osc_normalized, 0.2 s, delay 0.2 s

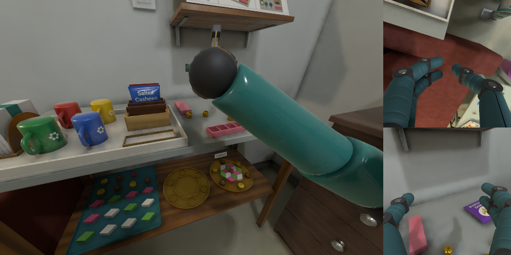R 588 -222 171, 91 -42 -1, -42 -91 -2, 106, tips 0 -62 145, 12 61 147, -12 60 147. L 419 401 206, 1 0 -100, -97 -24 -1, 13, tips 0 16 146, 12 -14 147, -12 -14 147. Base. Head -18 28. Camera 187 -28 193, 84 -27 -47, -31 -95 0

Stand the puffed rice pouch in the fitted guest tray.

[-0.064, -0.225, -0.007, 0.028, 0.206, 0.055, -0.78, 0.000, 0.000, 0.000, 0.000, 0.000, 0.000, 0.000, 0.000, 0.000, 0.000, 0.000, 0.000, 0.000, 0.000, 0.000, 0.80, 0.000, 0.000, 0.000, 0.000, 0.000, 0.000, 0.000, 0.000, 0.000, 0.000, 0.000, 0.000, 0.000, 0.000]
